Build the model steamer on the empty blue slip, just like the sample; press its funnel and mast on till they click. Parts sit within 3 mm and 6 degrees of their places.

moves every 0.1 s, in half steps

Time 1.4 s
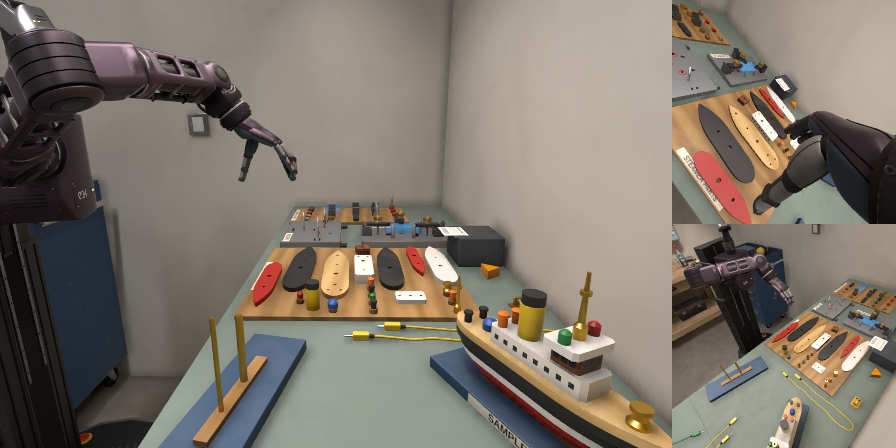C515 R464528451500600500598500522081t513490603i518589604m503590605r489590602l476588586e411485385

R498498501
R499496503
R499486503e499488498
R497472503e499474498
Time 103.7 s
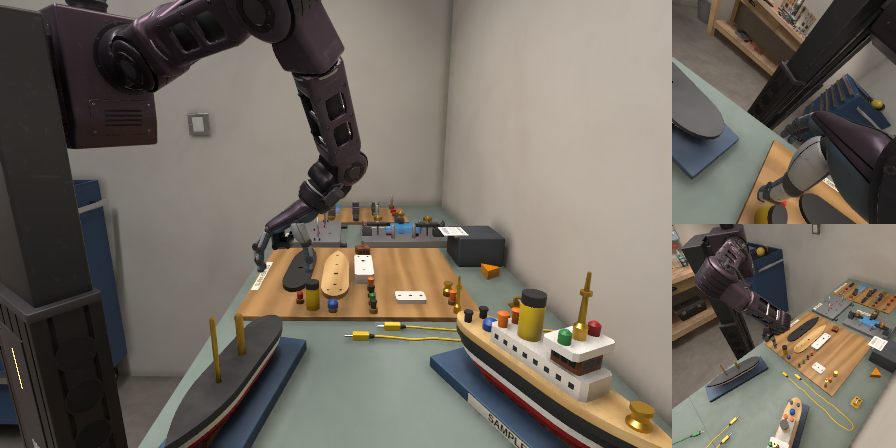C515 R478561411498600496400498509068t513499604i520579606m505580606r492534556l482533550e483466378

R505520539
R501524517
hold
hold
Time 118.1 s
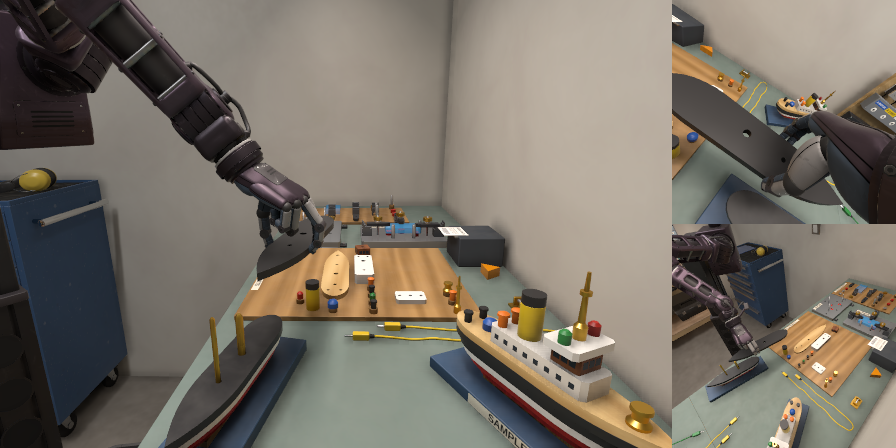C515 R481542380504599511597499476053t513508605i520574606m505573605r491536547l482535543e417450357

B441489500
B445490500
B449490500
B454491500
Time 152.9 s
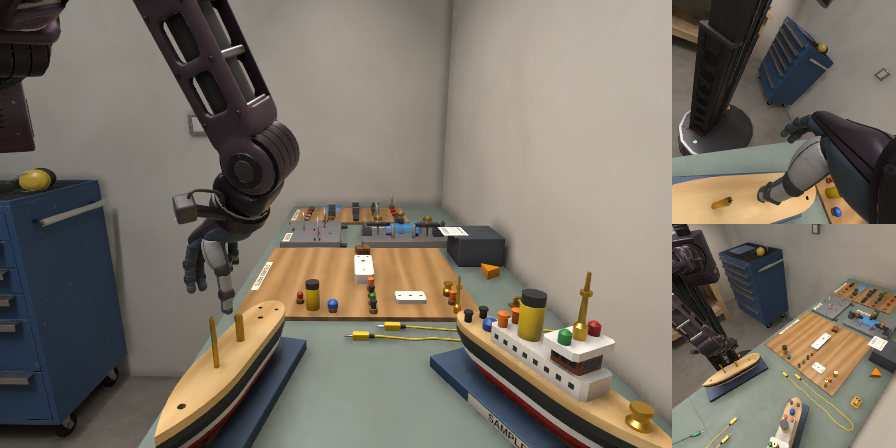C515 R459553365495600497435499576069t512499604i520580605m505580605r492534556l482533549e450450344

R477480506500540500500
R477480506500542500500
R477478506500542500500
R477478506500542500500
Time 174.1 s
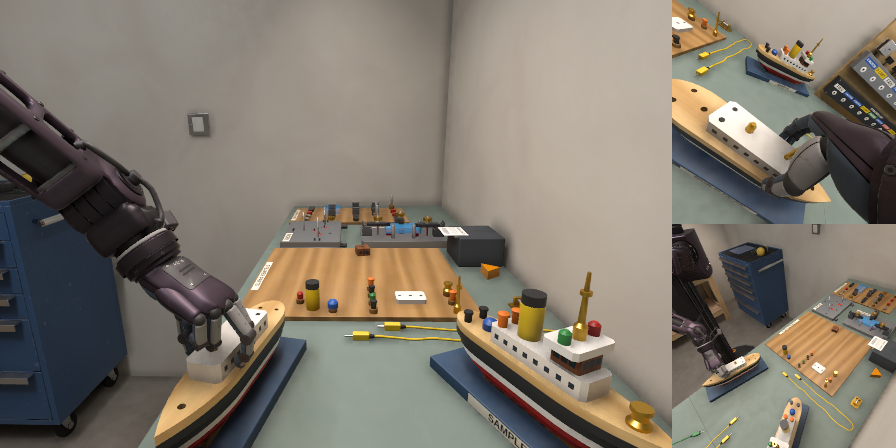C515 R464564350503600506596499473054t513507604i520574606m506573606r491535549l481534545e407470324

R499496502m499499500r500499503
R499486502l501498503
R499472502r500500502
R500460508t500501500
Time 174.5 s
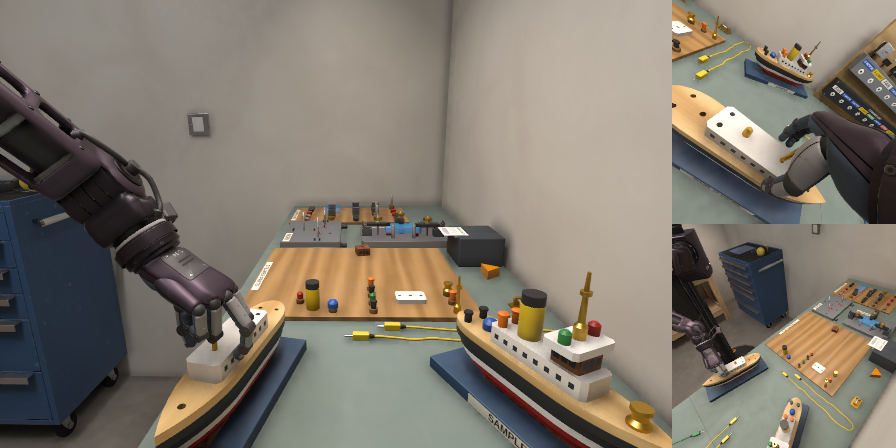C515 R465560350503600506596499473052t513507604i520571606m505572606r491534553l482532548e406468323

R503456520500498500500l501500502
R505468547500496500500r500500502
R508484573498492499500
R511500593498492499500
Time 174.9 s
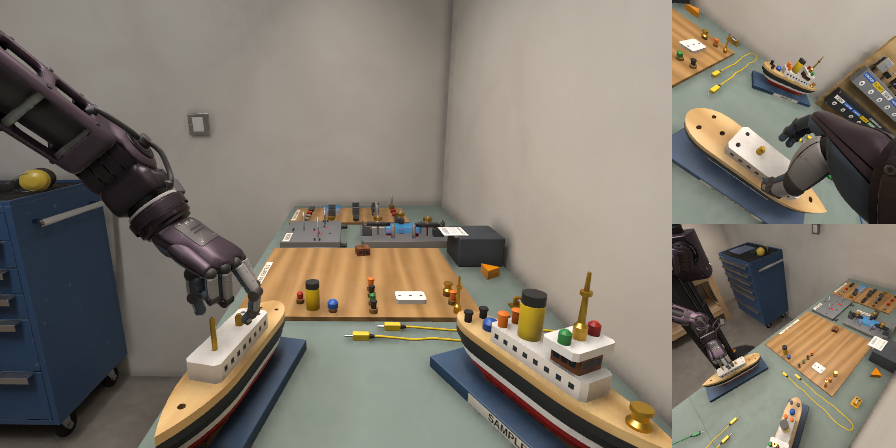C515 R466555360502600505597499477052t513508604i520571606m505572606r491534555l482533550e407466324

R513508598498492499500
R513510600498490499500
R509510596498490499500
R509508596500490500500
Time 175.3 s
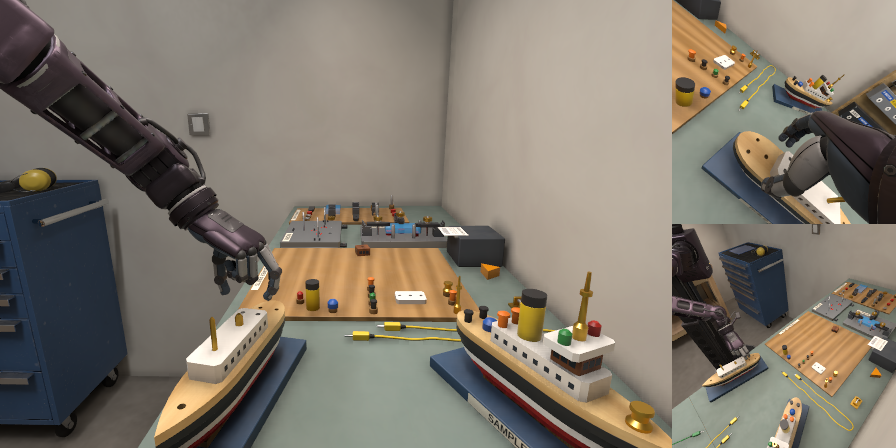C515 R468557379502600504599498483051t513508604i520571606m505572606r491534555l482533550e418471332

R509508596500492500500
R511510597498490499500
R511510597498490499500
R511510597498490499500
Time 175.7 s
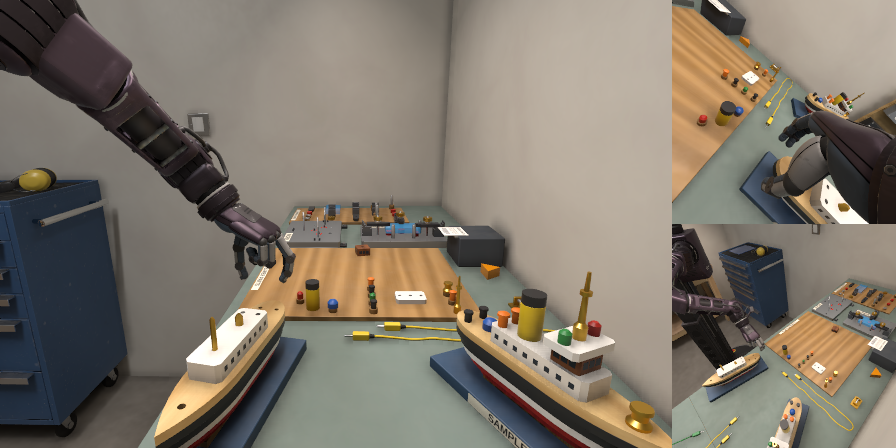C515 R471559398502600504599498490051t513508604i520571606m505572606r491534555l482533550e429477344

R509508596500492500500
R510508595500492500500
R508510594498490499500
R509510596498490499500e532516576
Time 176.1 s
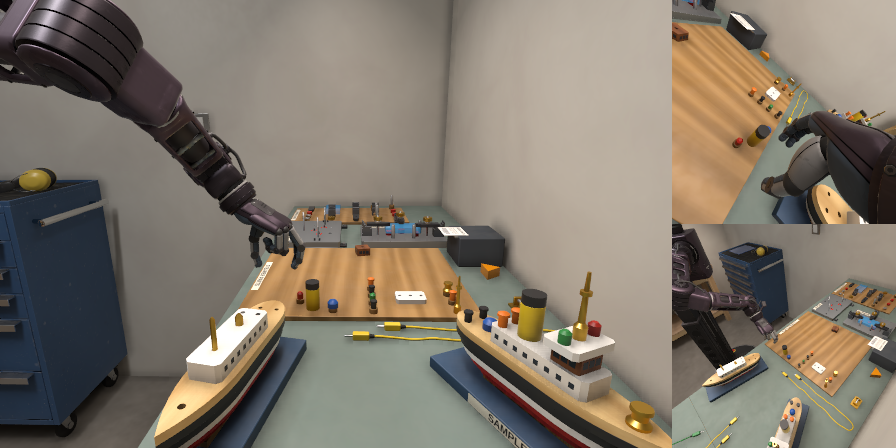C515 R473561417502600503600498496051t513508604i520571606m505572606r491534555l482533550e436482357

R509508596498490499500
R512506595499492498500
R508510594498492499500
R508510594500490500500
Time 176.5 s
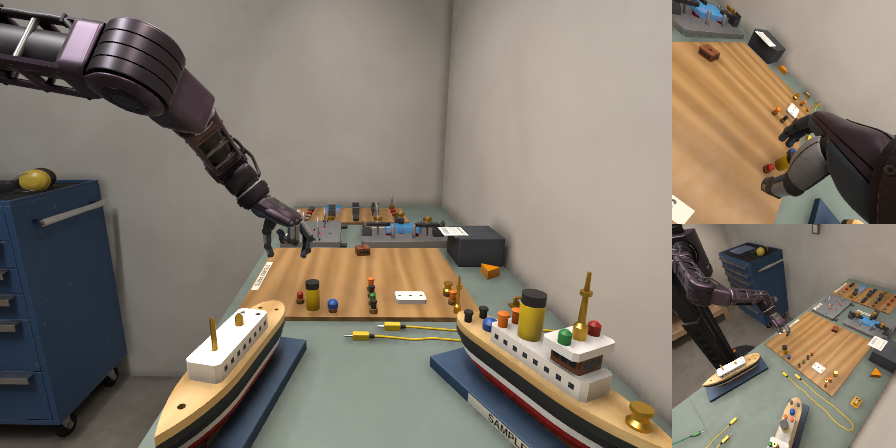C515 R475563436502600502600498502051t513508604i520571606m505572606r491534555l482533550e441485374

R508508594500490500500
R510508595500490500500e505514585
R510508595498492499500e500512587
R510508595499492498500e495514590
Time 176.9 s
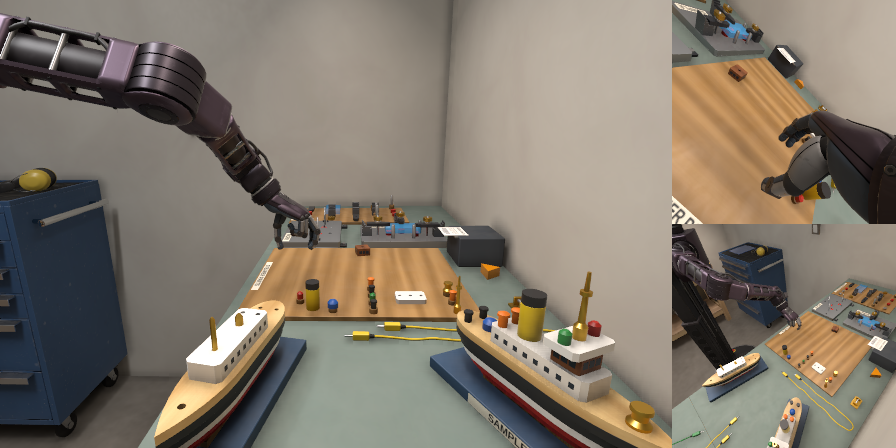C515 R478565455501600501600499508051t513508604i520571606m505572606r491534555l482533550e442489391

R508508594499490498500
R509508592501490498500
R508508588500492500500
R507506571500494500500
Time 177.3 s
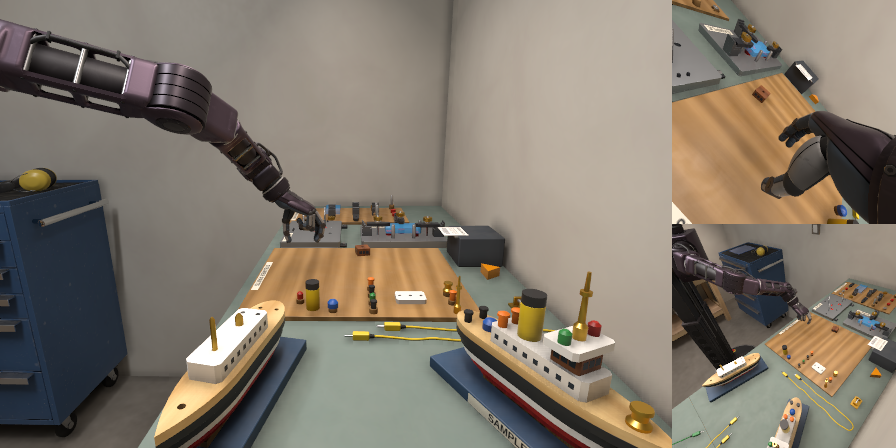C515 R480567473501600500599499514051t513508604i520571606m505572606r491534555l482533550e439493409

R502504551499494498500
R499500525
hold
R498498499
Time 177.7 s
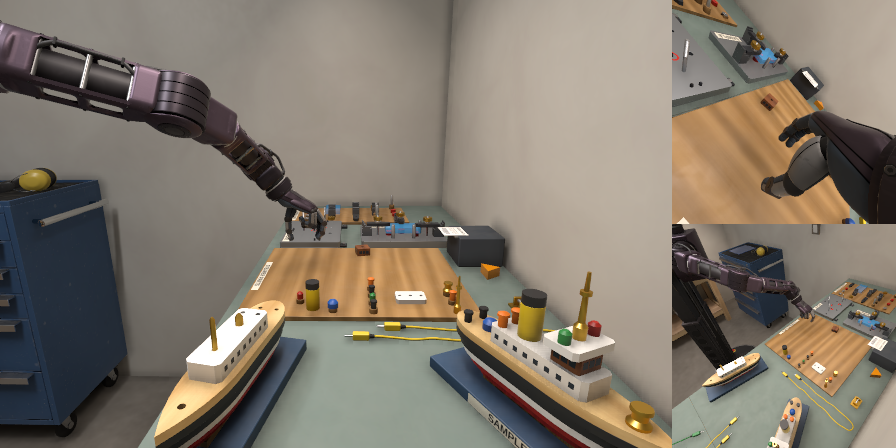C515 R480568478502600500599498516051t513508604i520571606m505572606r491534555l482533550e436494416

R498498499
hold
B503498500
B513494500
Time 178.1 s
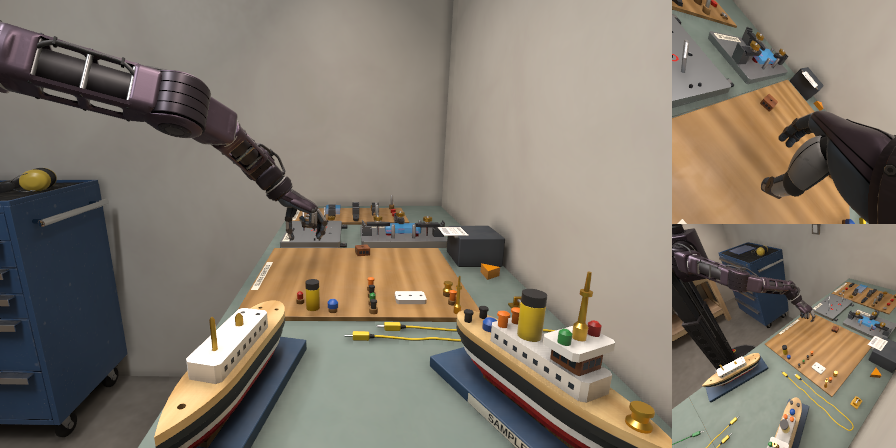C515 R481567478503600500599498516051t513508604i520571606m505572606r491534555l482533550e437494416

B527488499
B540483499
R508508507499500502500 B549479499
B551478500
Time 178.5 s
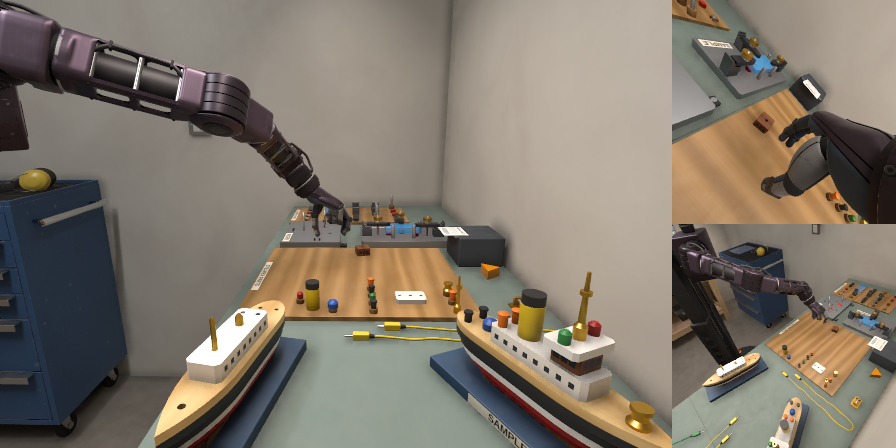C515 R499568488502600500599498516051t513508604i520571606m505572606r491534555l482533550e452495424

B549478499
B544481499
B535485499
B522491500
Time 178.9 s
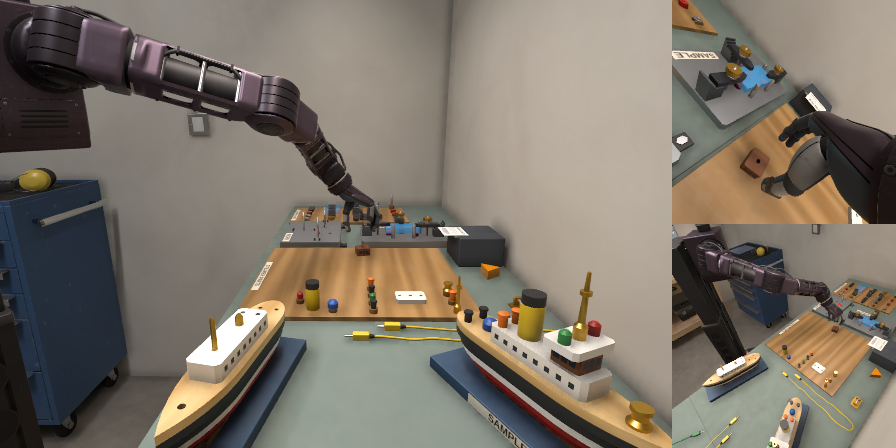C515 R516568497502600500599498516051t513508604i520571606m505572606r491534555l482533550e470494434

B509496500
hold
hold
hold
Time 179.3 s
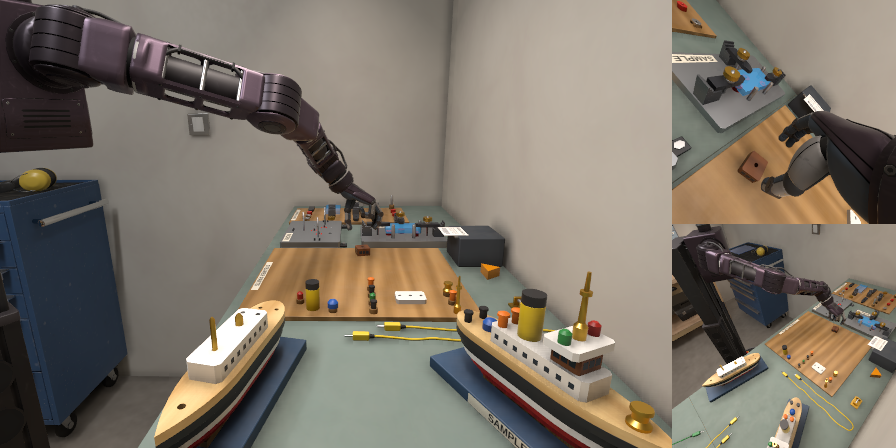C515 R516567497502600500599498516051t513508604i520571606m505572606r491534555l482533550e472494434

hold
hold
hold
hold
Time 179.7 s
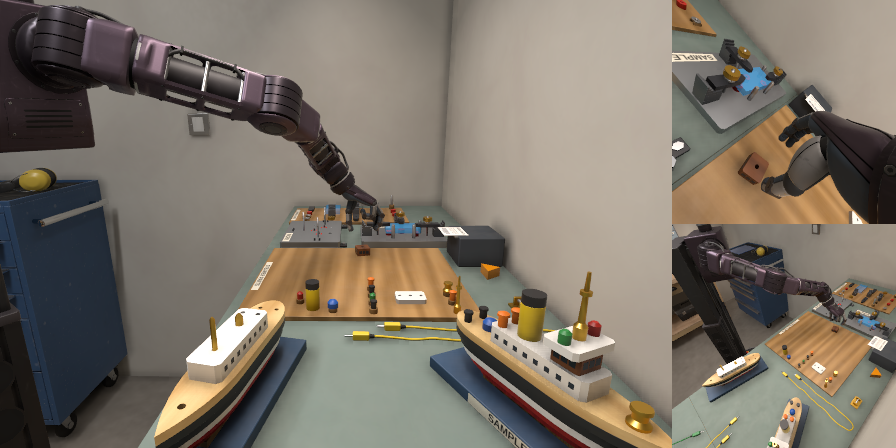C515 R517568497502600500599498516051t513508604i520571606m505572606r491534555l482533550e472494435

hold
hold
hold
R497514503
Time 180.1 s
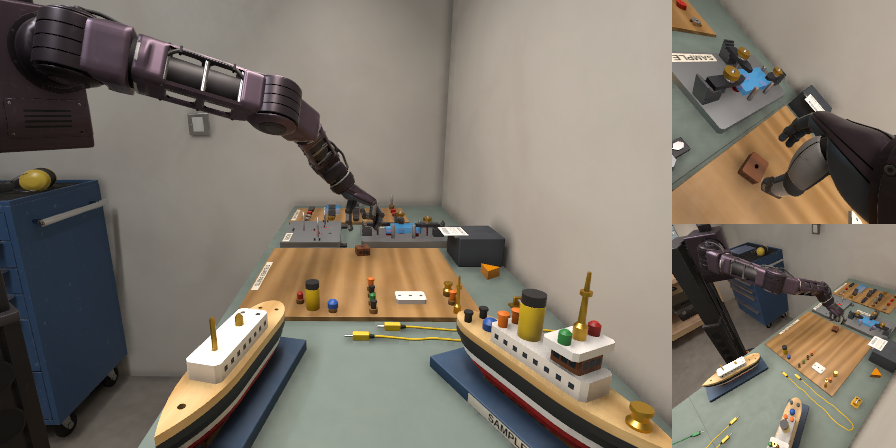C515 R517568497502600500599498516051t513508604i520571606m505572606r491534555l482533550e472494435

R495530505
R495536505
R497532503
R497520503
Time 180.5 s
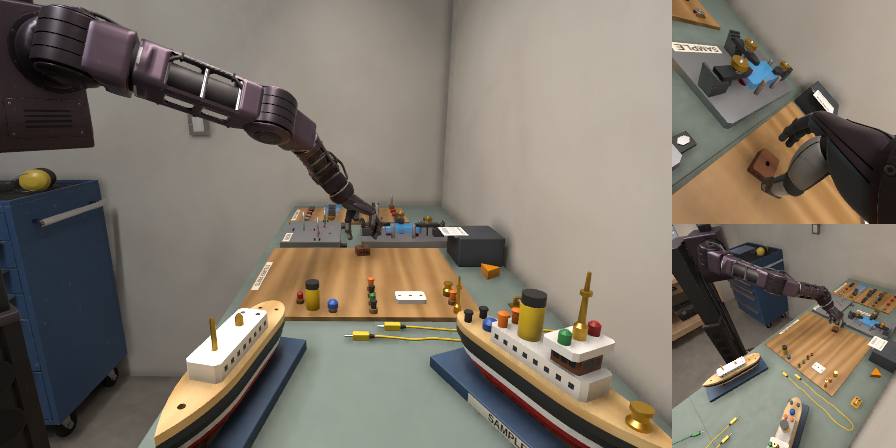C515 R517575498502600500599498516051t513508604i520571606m505572606r491534555l482533550e470499438

hold
hold
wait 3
R497496497
hold
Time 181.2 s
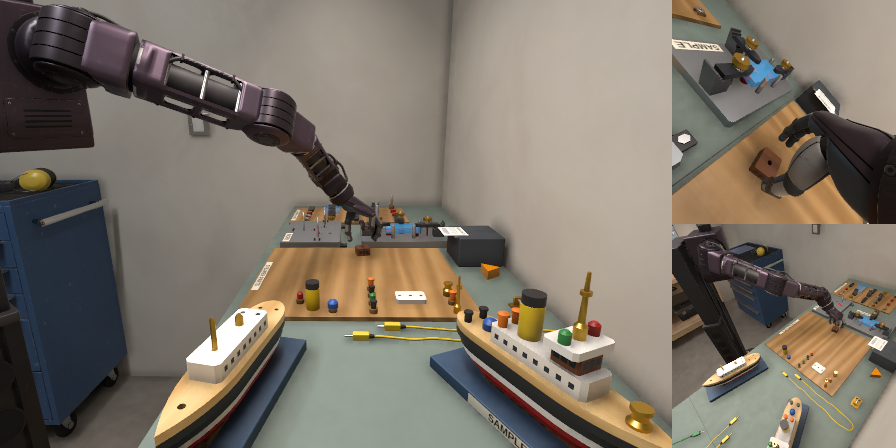C515 R516575498502600500599498516051t513508604i520571606m505572606r491534555l482533550e469499438

hold
hold
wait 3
R498510499t500504500i500496500m500495499
R498522499
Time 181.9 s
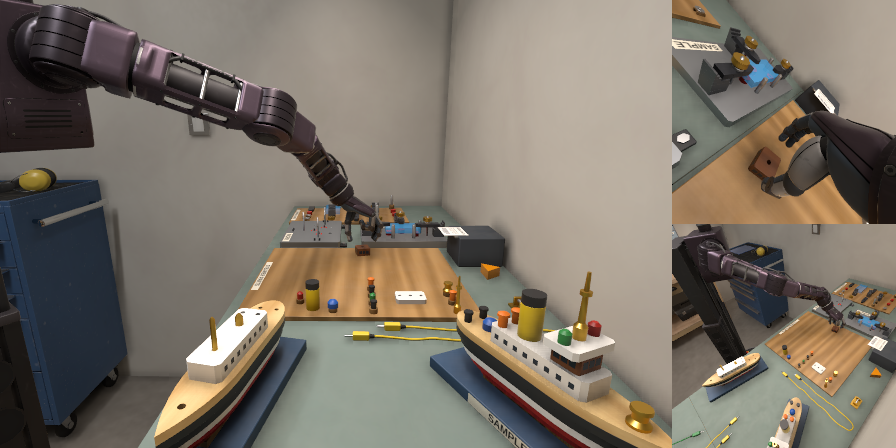C515 R516576498502600500599498516050t513508604i520571606m505571606r491534555l482533550e469500438

R498528499500498500500t500502500i499500500m500499500
R498526499t500508500i500497500m500497500r500500499l500500499
R498522499t499500500i500499500m500499500r501500500l500501500
R496518499t500507499i500495499m500495499r500500499l500500499
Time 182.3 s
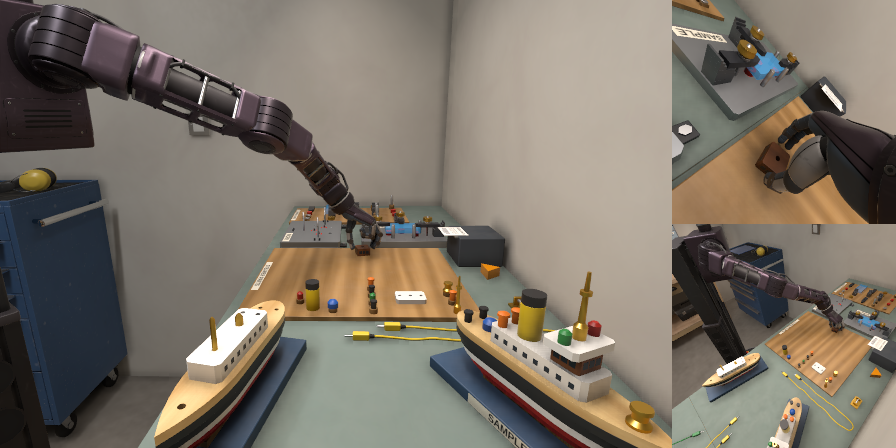C515 R516581498502600500599498517040t513514605i520567606m505567605r492534555l482533550e466504441

R498510499t500498500i500499500m500501500r500500501l500500501
Rt500498500m500501500
Ri500502500
Ri500501500
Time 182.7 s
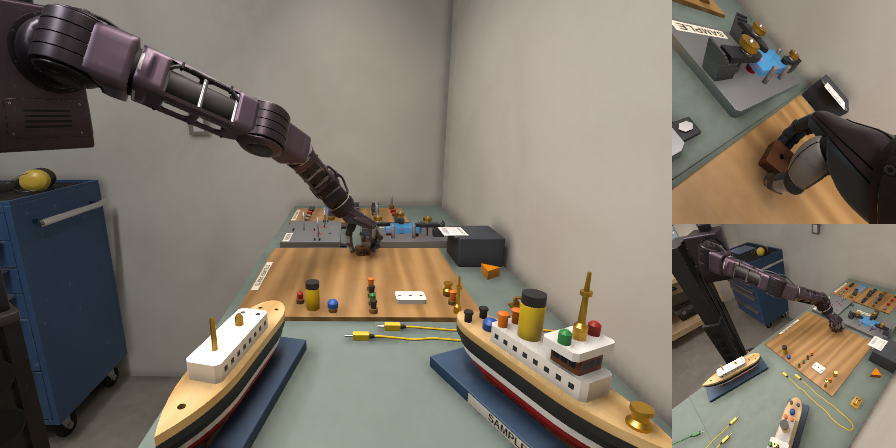C515 R517583498502600500599498517042t513512604i520567605m505567605r492534556l482533551e465505442

hold
Rt500505500i500495500m500495500
hold
Rt500505500i500495500
Rt500504500i500495500m500495500
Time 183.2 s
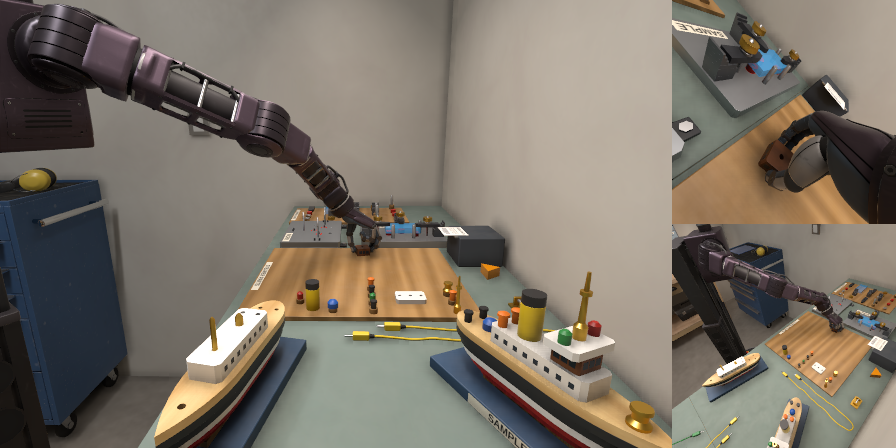C515 R517583498502600500599498517033t513517604i520562605m505562605r492534556l482533551e465505442

Rt500504500i500495500
Rt500499500i500499500m500495500
Rt500507499i500497499m500498499r500500499l500500499
Rt501516496i499494498m500495498r500500497l500500498
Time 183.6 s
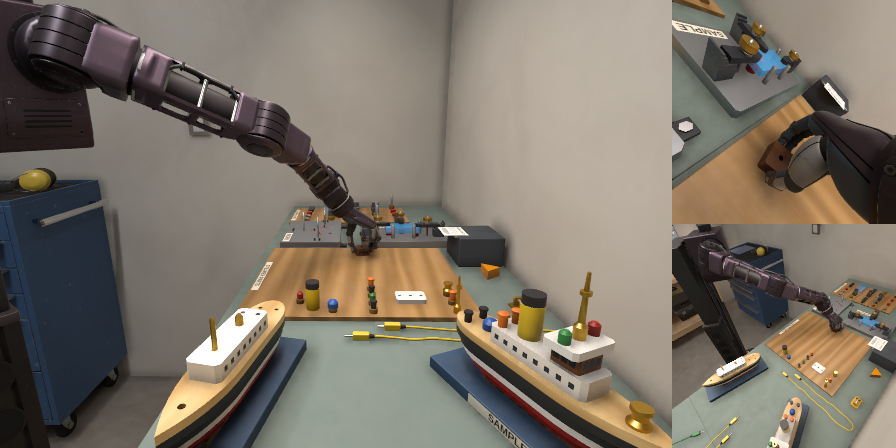C515 R517583498502600500599498517031t513516605i520560605m505560605r492534555l482533550e465505442

Rt502524494i499491498m500493497l501500498
Rt502521494m500492497l501500498
R496490499t502521495i499489498m499490497r500500498l501501498
R496476499i499488497r500500498l501500498
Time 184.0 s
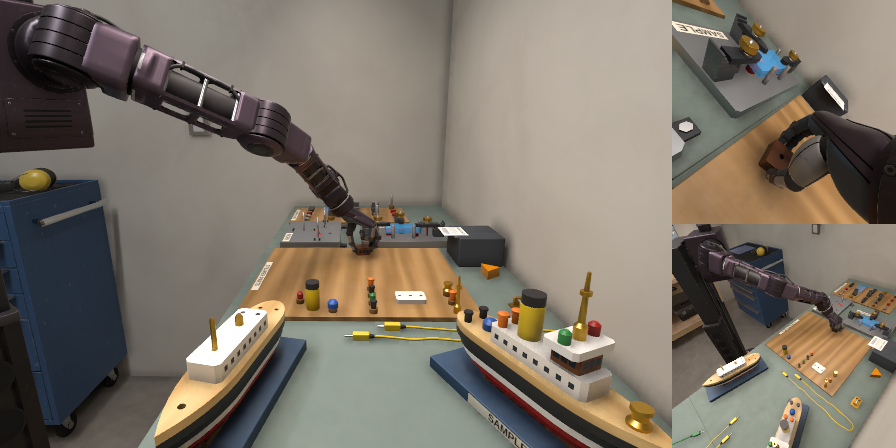C515 R516582498502600500599498517029t513519604i520560605m505560605r492534552l483533547e466504441

R497464497r500500498l500500498
R496460493
R491464479500502500500t502521494r500500498l500500498e527468464
R487470459500504500500e531468451
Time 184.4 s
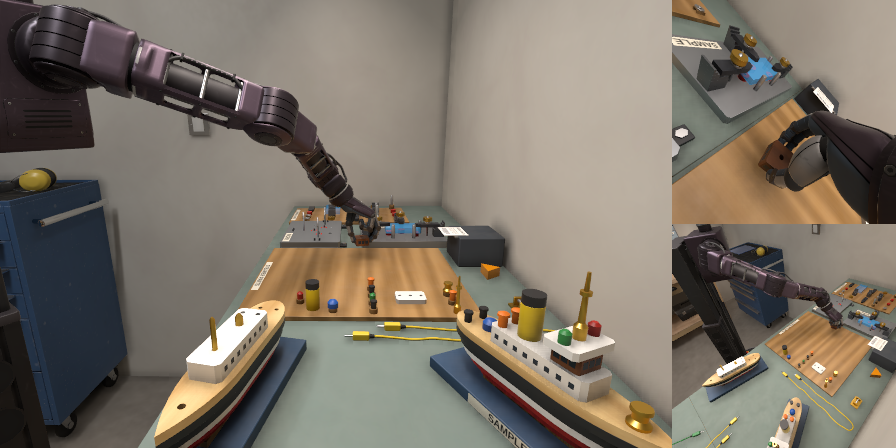C515 R516575495502600500599498516029t513518605i520560605m505560605r492534550l482533545e470499436

R481476436500506500500
R475476420500508500500r500501498l500501498
R473476413500508500500
R473474411500508500500
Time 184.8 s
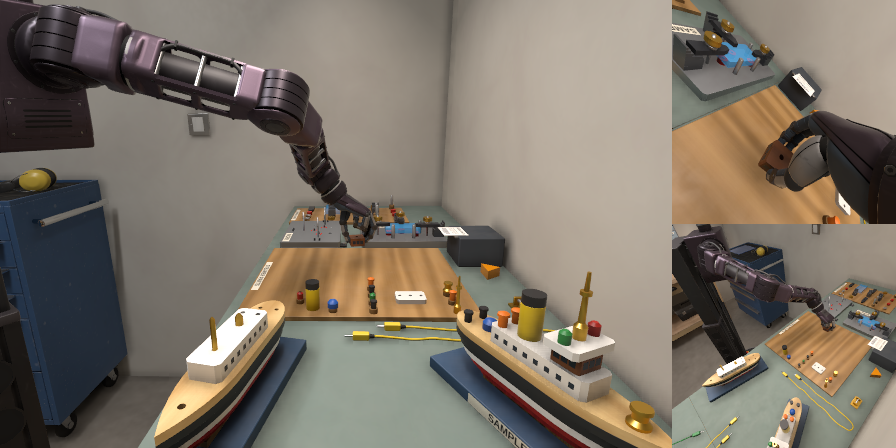C515 R511570479502600500599497511029t513518605i520560605m505560605r492534548l482534543e476494420

R473474413499508502500
R473474413499508502500r500501499l500501499e508474421
R473476411499510502500e503472418
R473476411500510500500e498474420
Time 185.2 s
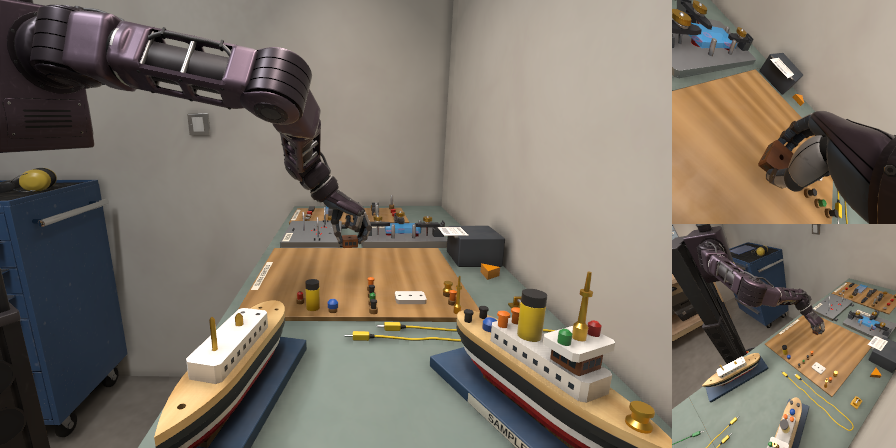C515 R506565462502600501600498505029t513518605i520560605m505560605r492535547l482535542e478489403

R473476411500508500500
R473474411498508499500
R473474411498508501500
R473476413499508502500
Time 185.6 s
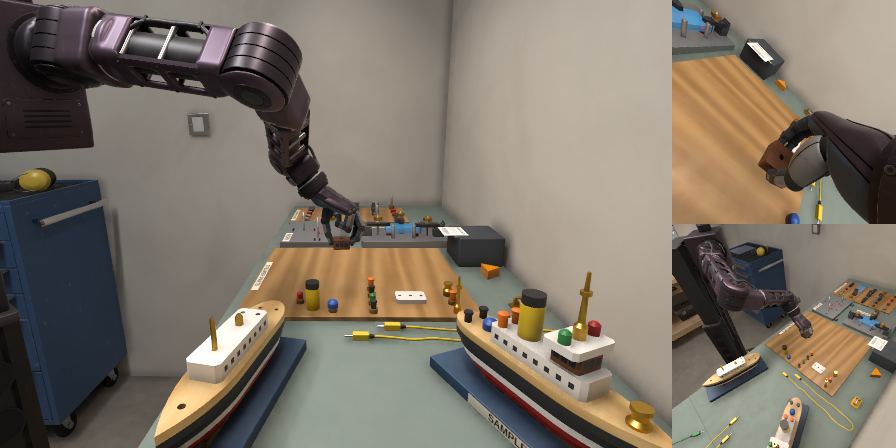C515 R502560444502600500600498499029t513518605i520560605m505560605r492535547l482535542e475484387

R473476413500508500500
R473476413500508500500
R475476414498508499500
R475476414498508501500
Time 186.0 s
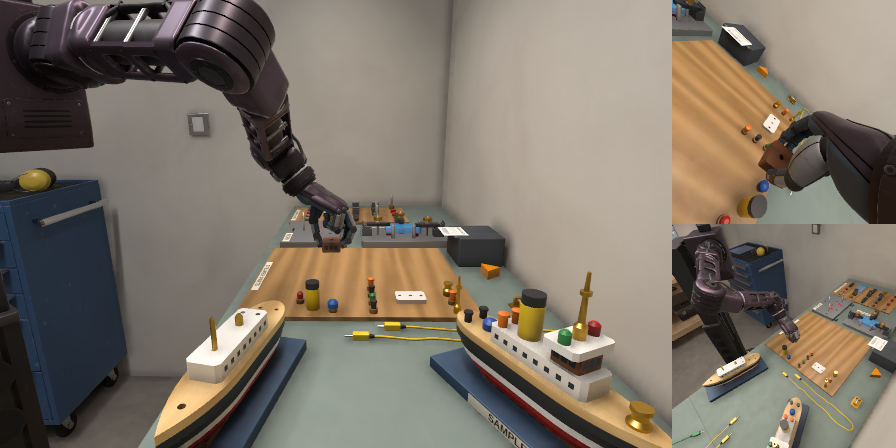C515 R497556426502600500600498494029t513518605i520560605m505560605r492535547l482535542e469479371

R475476414499508502500
R473476413500508500500
R473474413500510500500e438470426
R475474414498510499500e432470431
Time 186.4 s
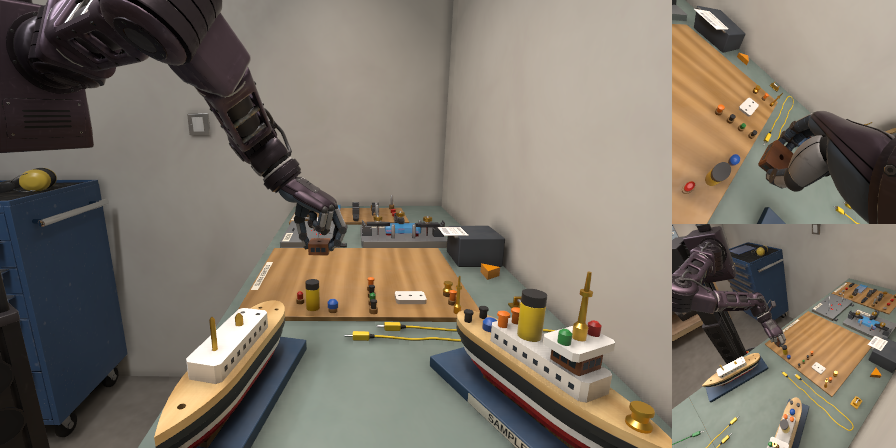C515 R492551409502600500599498487029t513518605i520560605m505560605r492535547l482535542e458473356

R475476414500508500500e425468435
R473476413500508500500e420466440
R474476416500508500500
R475474414498508501500
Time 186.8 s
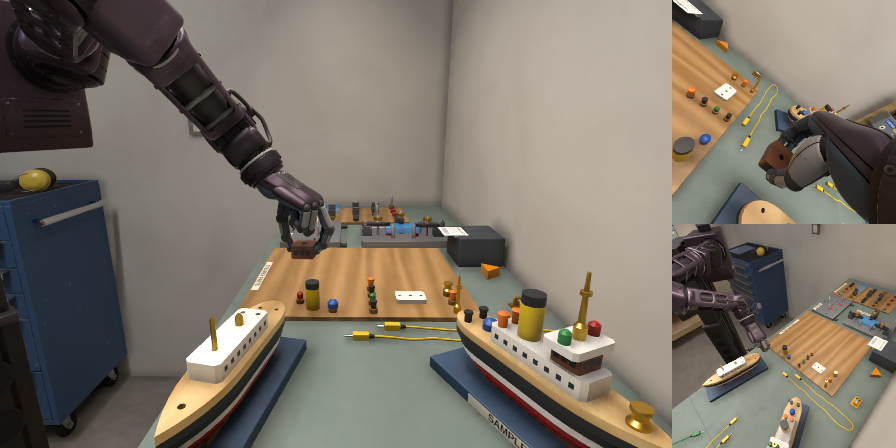C515 R487546391502600500598498482029t513518605i520560605m505560605r492535547l482535542e442467344

R475476414498508501500
R476476418500508500500
R477478427500508500500
R484484446
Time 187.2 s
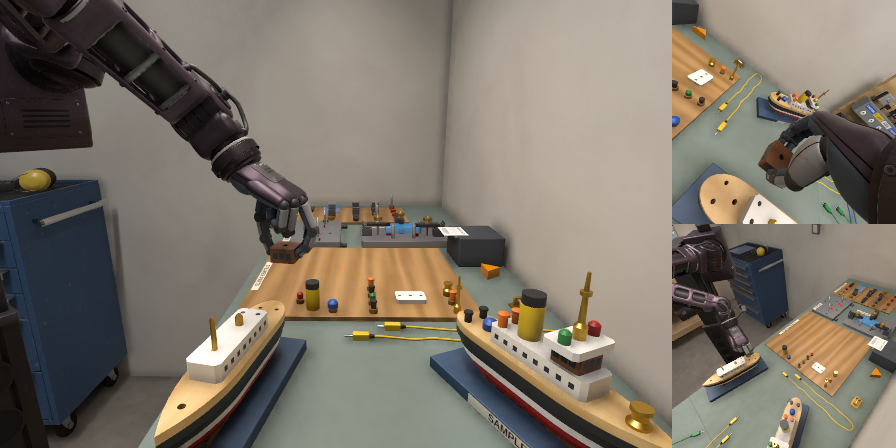C515 R482541375502600500597498477029t513518605i520560605m505560605r492535547l482535542e426458337

R491490466498504499500
hold
hold
hold
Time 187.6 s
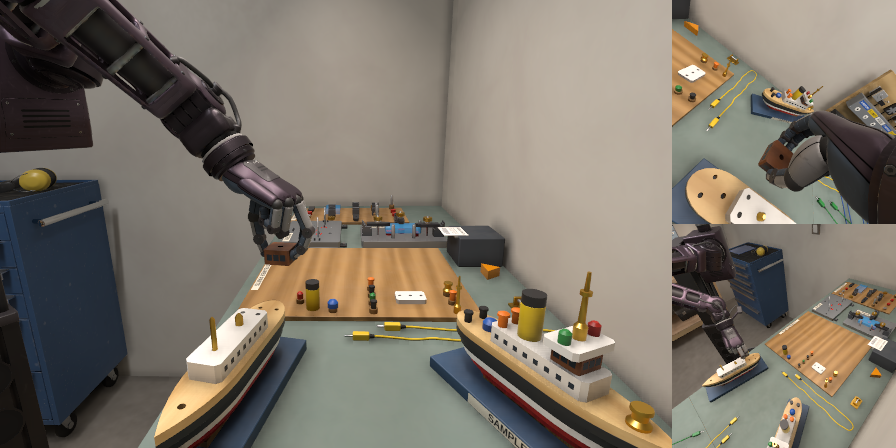C515 R481541372502600499597498476029t513518605i520560605m505560605r492535547l482535542e422456337

hold
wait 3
R500500506
hold
hold
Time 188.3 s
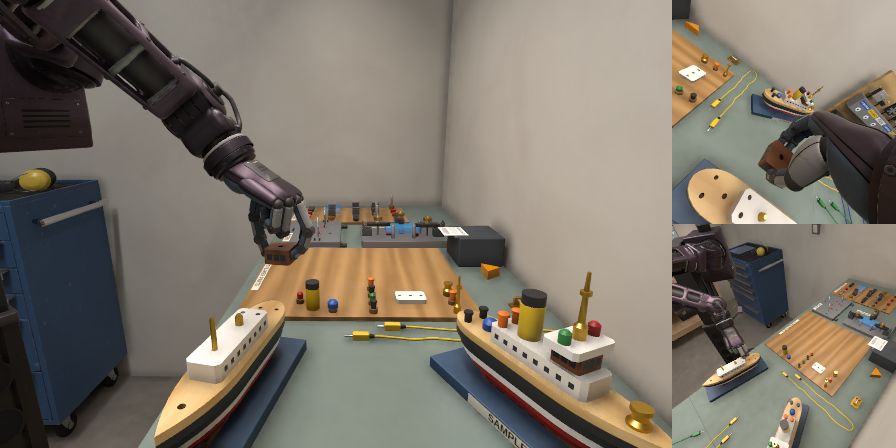C515 R481541372502600499597498476029t513518605i520560605m505560605r492535547l482535542e423456337

hold
B497500500
B488500500
R499500502 B474501501
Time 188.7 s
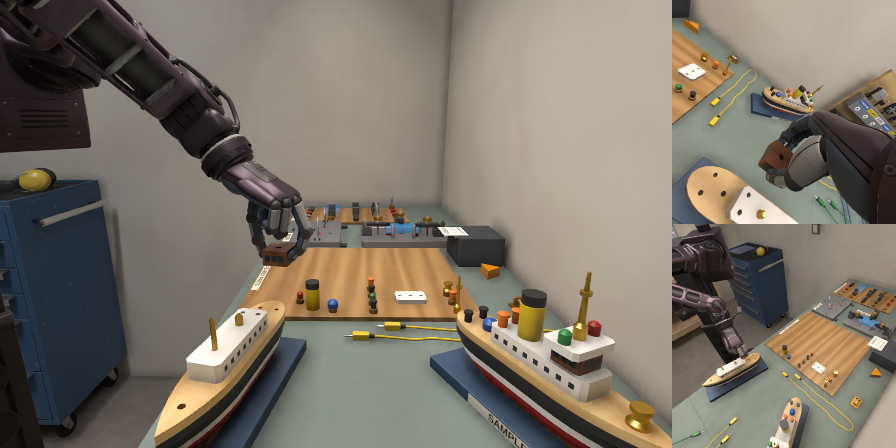C515 R480541371502600499597498476029t513518605i520560605m505560605r492535547l482535542e422456335

B461501501
B452501501
B450501501
B452501501
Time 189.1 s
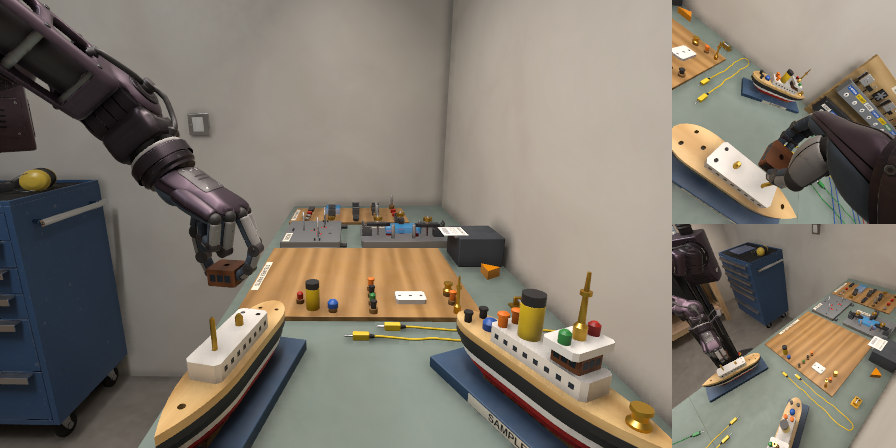C515 R466541354502600499597498476029t513518605i520560605m505560605r492535547l482535542e410456321

B460501501
B472500501
B486500500
hold
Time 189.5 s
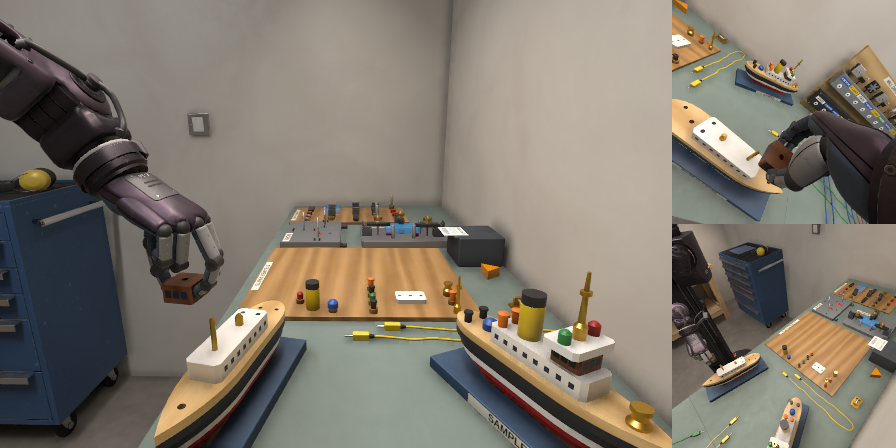C515 R460541345502600499597498476029t513518605i520560605m505560605r492535547l482535542e403457311

hold
hold
hold
hold
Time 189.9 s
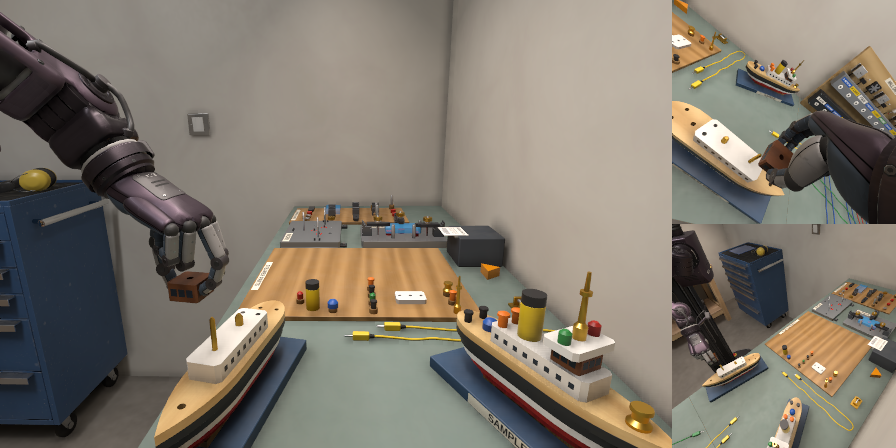C515 R461541346502600499597498476029t513518605i520560605m505560605r492535547l482535542e402456311

hold
hold
R501500504
hold
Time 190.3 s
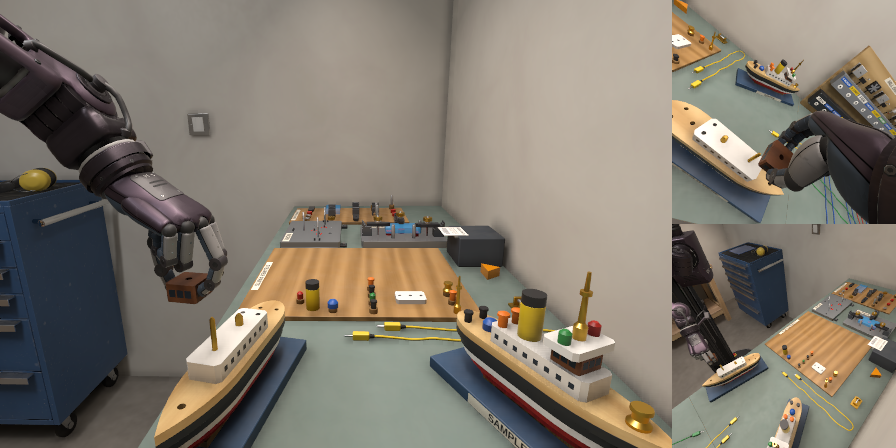C515 R461541346502600499597498476029t513518605i520560605m505560605r492535547l482535542e402456311

hold
R513502500
R528506498
R534508497
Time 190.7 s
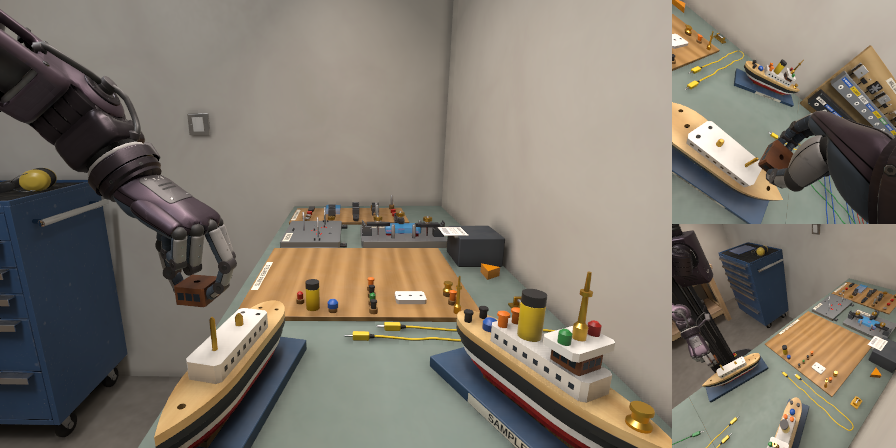C515 R464542345502600499597498476029t513518605i520560605m505560605r492535547l482535542e404457311

R530508498
R517504499500502500500
hold
hold
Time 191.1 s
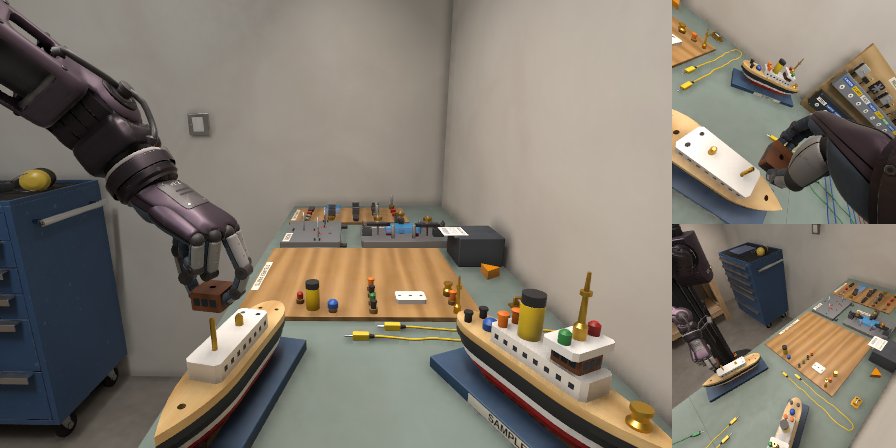C515 R467543345502600499597498475029t513518605i520560605m505560605r492535547l482535542e407457312

hold
hold
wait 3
R492508514501500502500
R484518525501502502500
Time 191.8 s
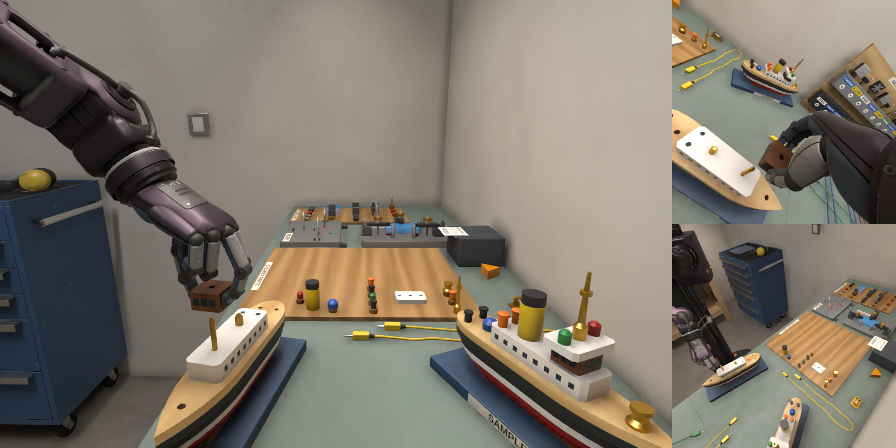C515 R467543345501600499597499475029t513518605i520560605m505560605r492535547l482535542e407458312

R486524525501502502500
R493522517
R498518508499500502500
R499510504
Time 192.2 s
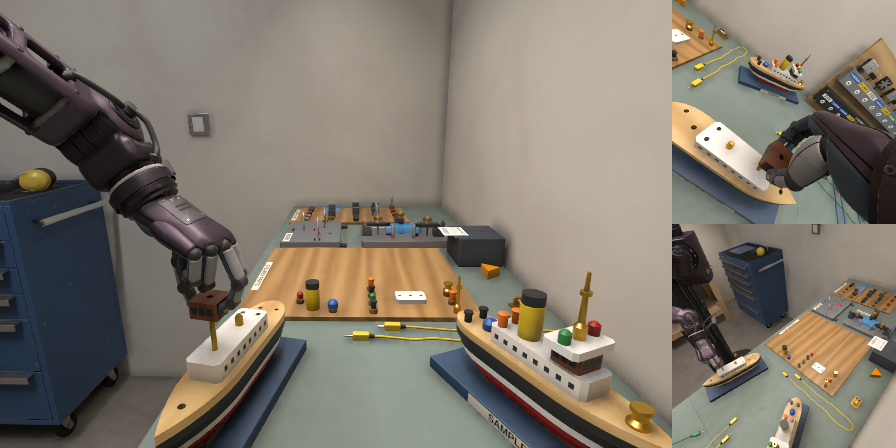C515 R465548349500600500597500475029t513518605i520560605m505560605r492535547l482535542e410461312

R497506503
hold
R498502501
R498502499
